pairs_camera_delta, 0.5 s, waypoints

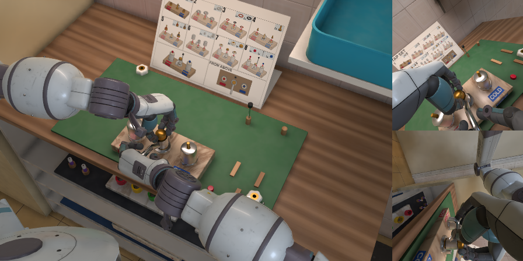R -136 66 1117, 9 -23 97, -95 -33 1, 23, tips 22 37 153, 30 80 155, 6 80 154. L -101 5 1157, 0 60 80, -68 59 -44, 20, tips 23 -36 153, 34 -78 154, 8 -76 153. Base. Camera 1043, -1 -60 -80

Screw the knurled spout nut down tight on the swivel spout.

R: position x=+1 y=+0 z=+0 grip=-1 thumb thumb_x=+0 thumb_y=+0 thumb_z=+0 index index_x=+0 index_y=-2 index_z=-1 middle middle_x=+0 middle_y=+0 middle_z=+0 | L: position x=+3 y=+0 z=-2 rotation rx=+0.2 ry=+28.7 rz=+36.7 grip=-17 thumb thumb_x=+0 thumb_y=-21 thumb_z=-6 index index_x=-2 index_y=+14 index_z=-4 middle middle_x=+1 middle_y=+7 middle_z=-3 | base forward=+0 left=+0 turn_left=+0.0
